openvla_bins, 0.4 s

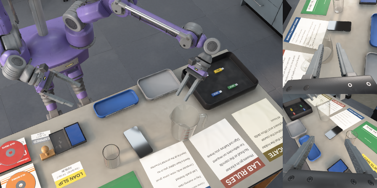R -264 1 1253, 83 41 38, -20 86 -48, 80. L 173 7 1353, -48 84 25, -70 -54 46, 32. Camera 1302, 2 -59 -81

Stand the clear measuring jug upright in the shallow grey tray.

128 128 128 128 128 128 255 125 136 130 128 128 128 103
